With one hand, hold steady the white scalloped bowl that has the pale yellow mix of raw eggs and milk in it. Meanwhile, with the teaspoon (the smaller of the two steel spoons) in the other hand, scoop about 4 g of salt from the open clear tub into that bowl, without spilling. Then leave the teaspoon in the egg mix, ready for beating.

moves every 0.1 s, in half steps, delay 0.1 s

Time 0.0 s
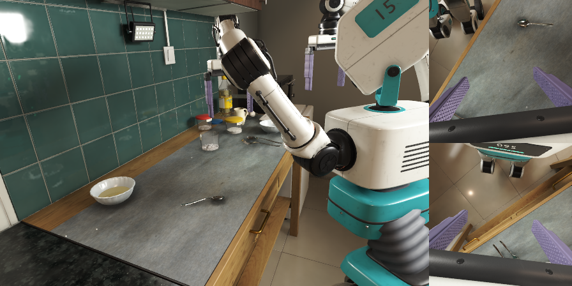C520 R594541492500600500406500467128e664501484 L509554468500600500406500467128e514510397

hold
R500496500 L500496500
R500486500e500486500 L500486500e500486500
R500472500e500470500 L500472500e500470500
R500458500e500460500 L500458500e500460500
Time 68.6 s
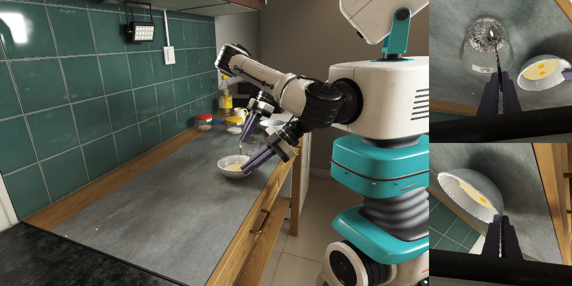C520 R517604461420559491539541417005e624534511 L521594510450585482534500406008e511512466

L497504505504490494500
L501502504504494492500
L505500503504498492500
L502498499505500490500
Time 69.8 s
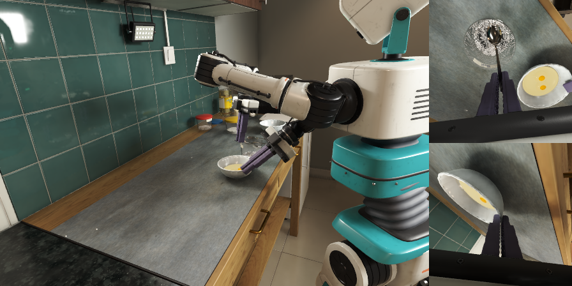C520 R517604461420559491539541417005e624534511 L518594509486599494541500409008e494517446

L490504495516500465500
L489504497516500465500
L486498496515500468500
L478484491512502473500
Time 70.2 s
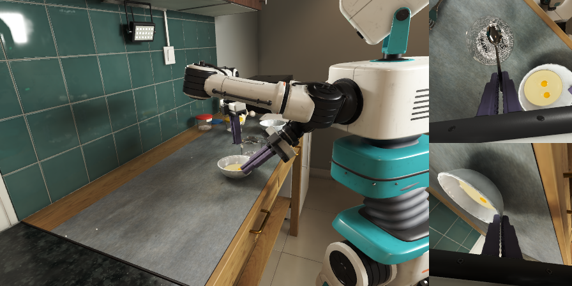C520 R517604461420559491539541417005e624534511 L516595508513599506541500409008e487523432

L468470479508506480500
L454466456503514491500
L443470437501520497500
L439486425499524498500
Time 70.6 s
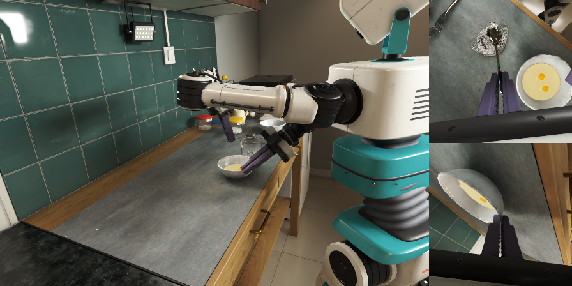C520 R517604461420559491539541417005e624534511 L508589503528595511536500407008e484527421

L439500423499524498500
L443518430499522498500
L452530438499520498500
L463534451497516499500
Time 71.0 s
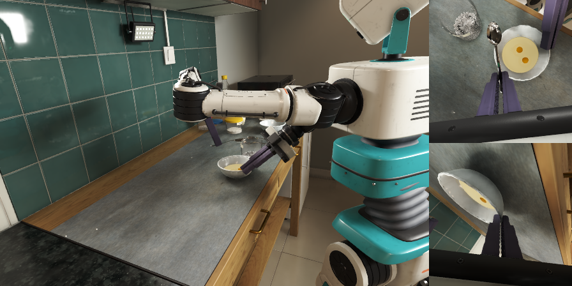C520 R517604461420559491539541417005e624534511 L495589487531595507519501402008e483532408

L472530465498512501500
L482522477498508501500
L489514485500504500500
L496506493500502500500
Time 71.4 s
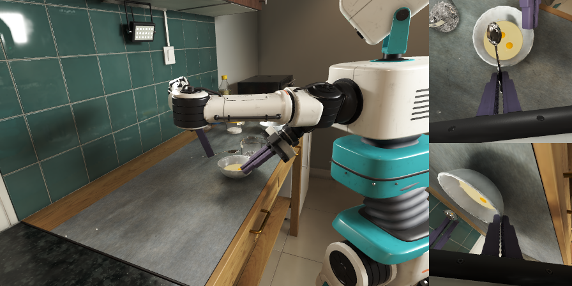C520 R517604461420559491539541417005e624534511 L489595479532595503510500400008e483534404

hold
hold
hold
hold
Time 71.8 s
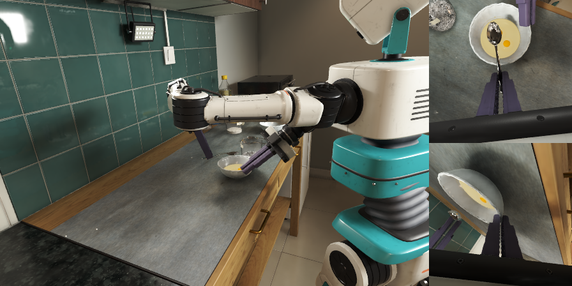C520 R517604461420559491539541417005e624534511 L488596478532595503509500400008e483535403

L500498500499500503500
L500494500497500509500
L500488500494500519500
L501484502492500526500
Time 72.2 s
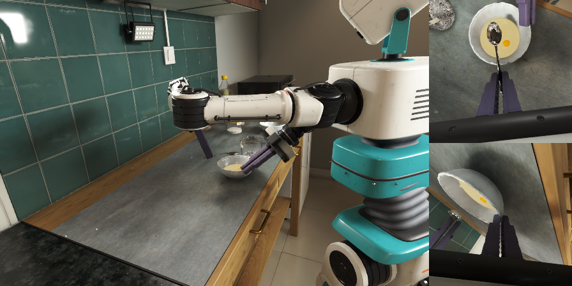C520 R517604461420559491539541417005e624534511 L488596478529596502509499400008e483534403

L503482501489500529500e500480519
L504480499487498532500
L504478501490498533500
L506480500490498533500
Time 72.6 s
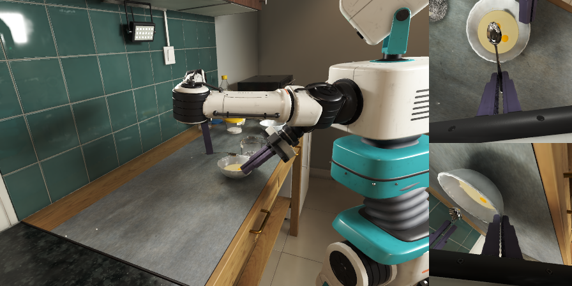C520 R517604461420559491539541417005e624534511 L488592478508600494510494401008e483531407

L509480501490498533500
L511480501488496534500
L513480500488496534500
L515482501490496533500
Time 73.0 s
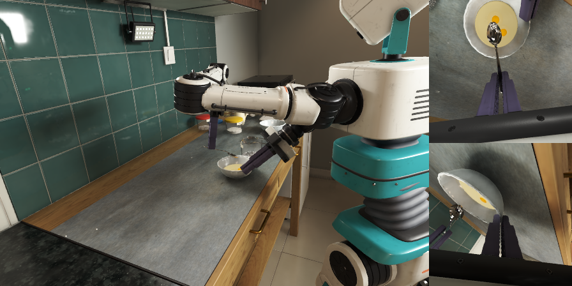C520 R517604461420559491539541417005e624534511 L490587478482598487515489402008e484527414

L517484501490494533500e512466555
L519484500490494533500e518458559
L520484502492494532500e523458564
L520486502492494532500e531454568
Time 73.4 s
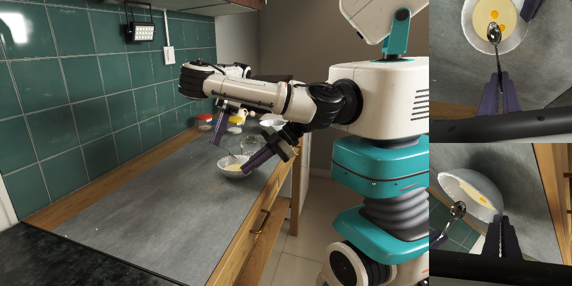C520 R517604461420559491539541417005e624534511 L494583478459589479522487403008e486519426

L522486503492494534500e539452571
L524488503492494534500e546454575
L525490500492494532500e553458577
L523490501494492532500e559464575
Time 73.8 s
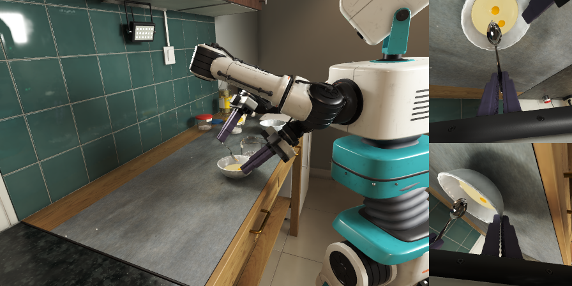C520 R517604461420559491539541417005e624534511 L499580479438574472529488405008e495509442

L520494502496494525500e551474559
L515496501497496518500e540486544
L508498499499498509500e523494524
L503498503e509496508
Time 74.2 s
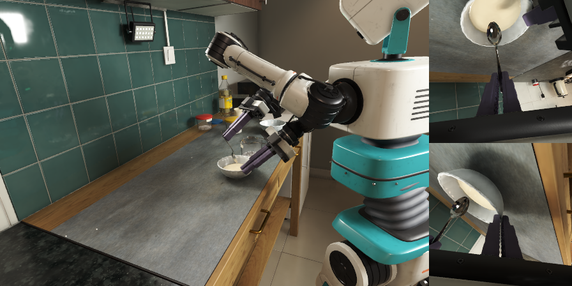C520 R517604461420559491539541417005e624534511 L503579479427559466536491407008e506503455

L505486515501498496500e513482500
L511468532503498491500e525466498
L518454553508498485500
L522448566511498477500
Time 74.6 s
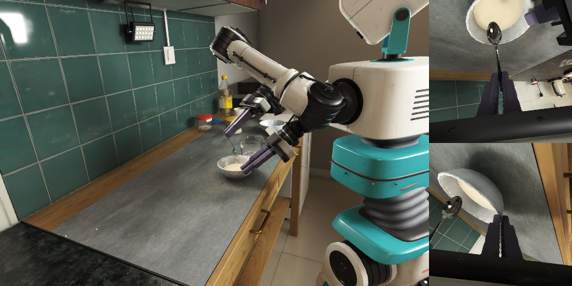C520 R517604461420559491539541417005e624534511 L504576482428561466537491407008e509499456

L518456561515498474500
L513474552518498473500
L522500560521498474500
L533520573520496479500
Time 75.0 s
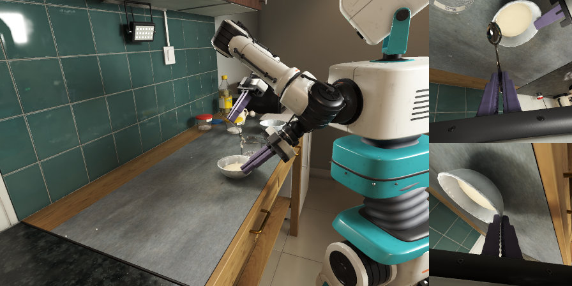C520 R517604461420559491539541417005e624534511 L509567495442576472537494407008e509496453

L534528569515496487500
L526524552510498492500
L513514527e514502516
hold
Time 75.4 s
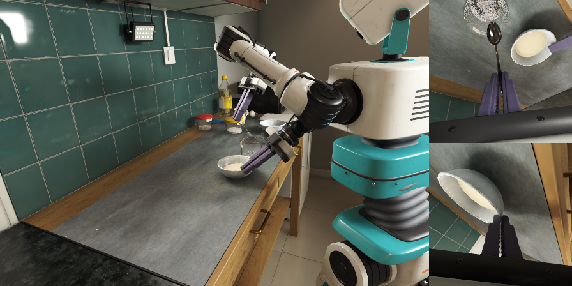C520 R517604461420559491539541417005e624534511 L515571509452585479539499408008e512500459

hold
hold
L500500500
hold
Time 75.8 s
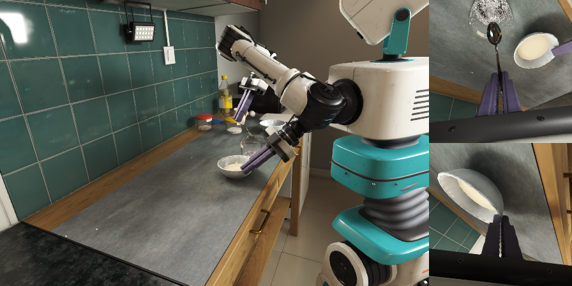C520 R517604461420559491539541417005e624534511 L516572510452586480539500408008e512499459

hold
hold
L501506504499500503500
L501514508497500505500
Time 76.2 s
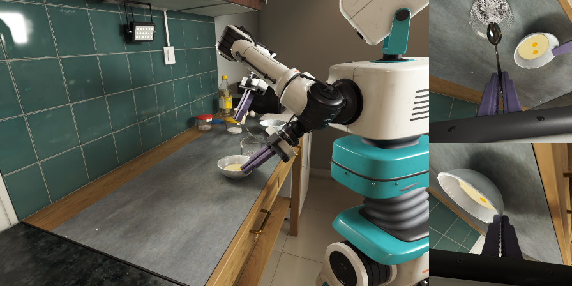C520 R517604461420559491539541417005e624534511 L516572510452586480539500408008e512499459

L497528516495500510500
L496540520494500515500
L501544521494502519500
L504544518492502522500
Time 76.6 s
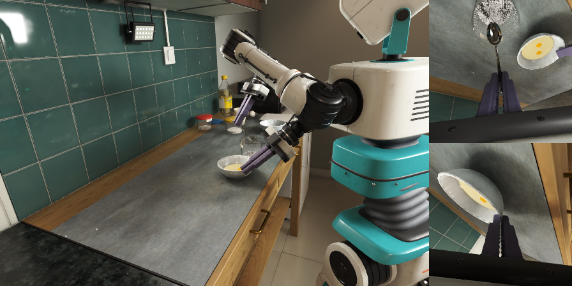C520 R517604461420559491539541417005e624534511 L515577513446581477539500408008e517503466

L507538515491502522500
L508532512492500520500
L506528506
L500528500502500499500
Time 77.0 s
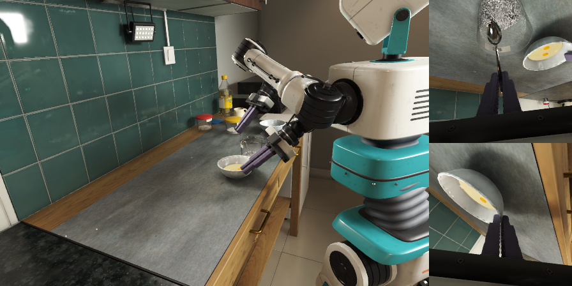C520 R517604461420559491539541417005e624534511 L517586517434570472539500408008e526510476

L500522500504502492500
L503516503506504487500
L506512506507506483500e477488480
L506510506506510481500
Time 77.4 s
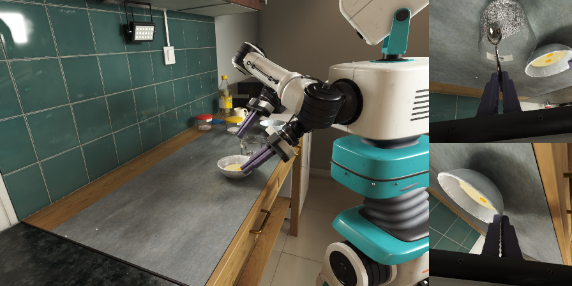C520 R517604461420559491539541417005e624534511 L517591517437573474538500407008e524512476

L506510506506512481500
L507508508505514484500
L508506512503522489500
L506506513502530493500
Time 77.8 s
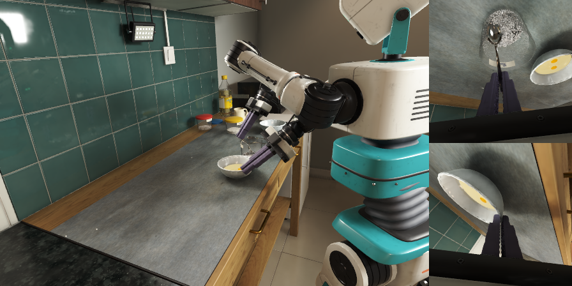C520 R517604461420559491539541417005e624534511 L519593519445582483529500404008e518510471

L506502513503534495500
L508500512501534497500
L508500510499532498500
L507502508499530498500e491490486
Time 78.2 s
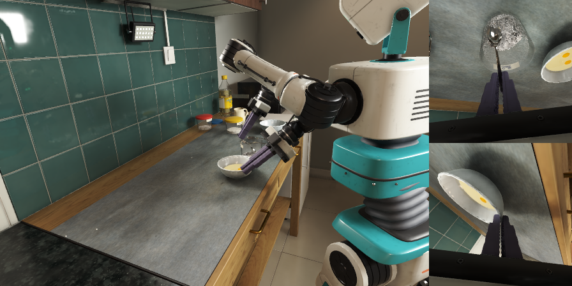C520 R517604461420559491539541417005e624534511 L520594521446584498505501400008e515508468

L505502503499524498500
L504502499499518496500
L503502497498514494500
L501502496499510496500
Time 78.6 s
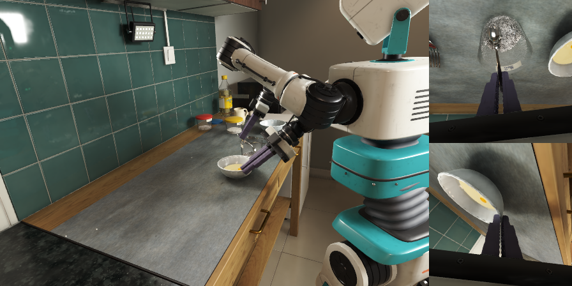C520 R517604461420559491539541417005e624534511 L521594522448585507486500401008e512507465

L503504495501508496500
L503504497500506494500
L502500499497502491500
L501498502496500489500
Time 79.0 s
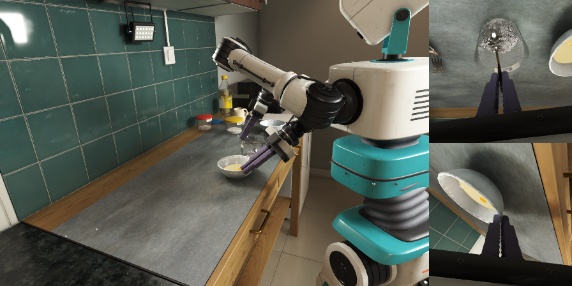C520 R517604461420559491539541417005e624534511 L522595521452587510480501402008e509507462

L495498504497500486500
L491498503498500482500
L489496504496500476500
L488496502495500472500
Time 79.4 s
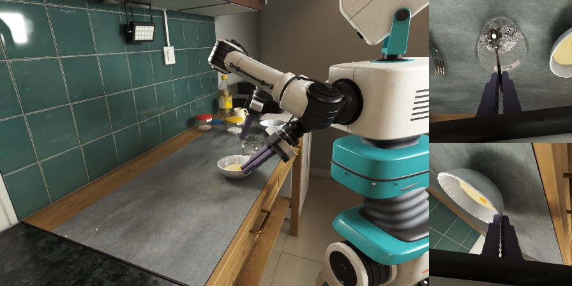C520 R517604461420559491539541417005e624534511 L521594522462592508480500402008e505509458

L486498503494500468500
L486500503493500466500
L489502504492500465500
L489504504494500464500e483522487
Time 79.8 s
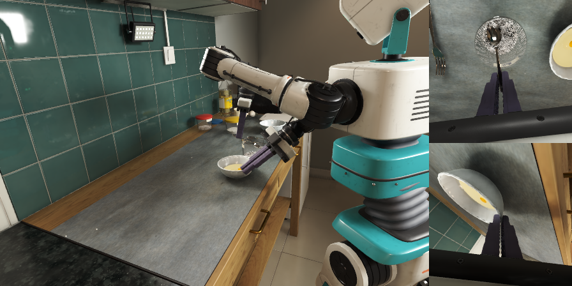C520 R517604461420559491539541417005e624534511 L518594523484599503480500402008e499513453

L490506501494500464500
L489504499492500465500
L487500498492500465500
L485494494494498468500
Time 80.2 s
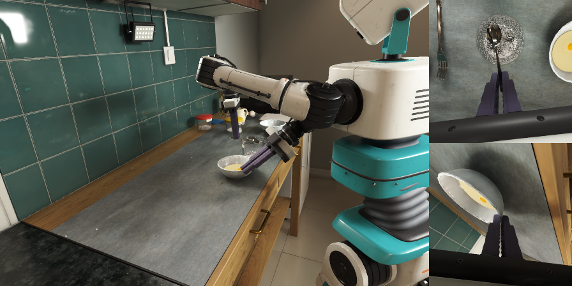C520 R517604461420559491539541417005e624534511 L516595523512599498480500402008e496519451

L475480477497496478500
L466468456499492490500
L460468437499488496500
L456476424497486499500
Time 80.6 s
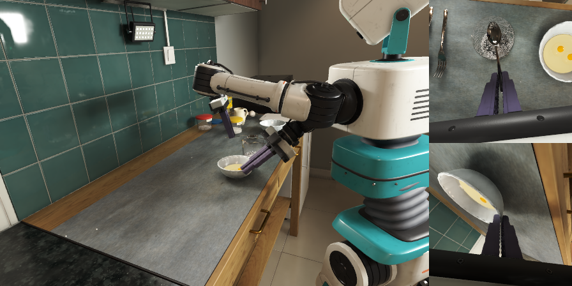C520 R517604461420559491539541417005e624534511 L510591518529596496483501401008e492523446

L454486418499486496500
L453494417499486496500e477508411
L456506418499486498500
L458514419497486499500
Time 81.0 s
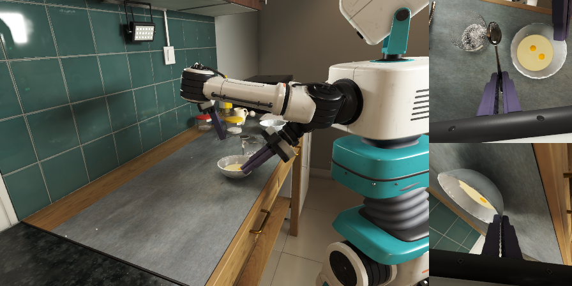C520 R517604461420559491539541417005e624534511 L500587501531595499494501400008e485524427

L460524425497486499500
L465528434499488498500
L472528448499490498500
L479524461497492499500
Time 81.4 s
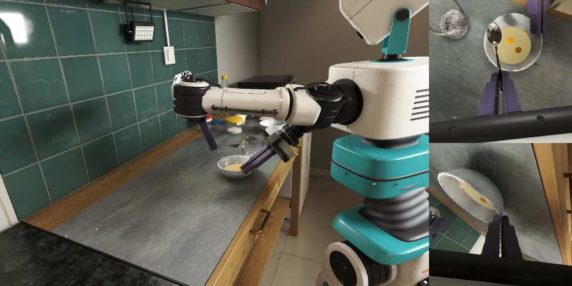C520 R517604461420559491539541417005e624534511 L491592485532595502504501400008e483530409

L487518475
L492510484500498500500
L496504493
hold
